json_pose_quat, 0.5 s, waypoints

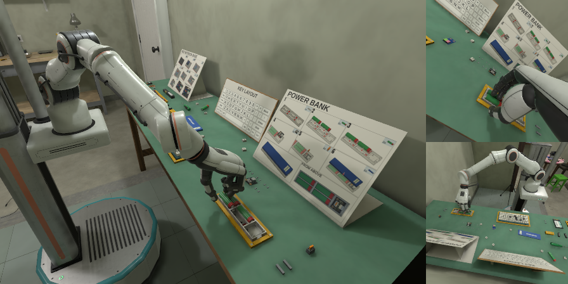R 435 -640 53, 0 -1 -100, 100 1 0, 28, tips 21 41 177, 33 91 179, 9 91 178, -14 58 92, -30 56 84. Base. Camera 158 -1123 557, 40 77 -50, 88 -48 -3
{"arm": {"position": [0.435, -0.640, 0.053], "rotation": [0.003, 0.702, 0.712, -0.005], "gripper": 0.028, "thumb": [0.021, 0.041, 0.177], "index": [0.033, 0.091, 0.179], "middle": [0.009, 0.091, 0.178], "ring": [-0.014, 0.058, 0.092], "little": [-0.030, 0.056, 0.084]}, "base": [0.000, 0.000, 0.000]}

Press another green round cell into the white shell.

{"arm": {"position": [0.426, -0.644, 0.039], "rotation": [0.000, 0.707, 0.708, -0.004], "index": [0.033, 0.091, 0.178], "ring": [-0.014, 0.057, 0.093], "little": [-0.030, 0.055, 0.084]}}
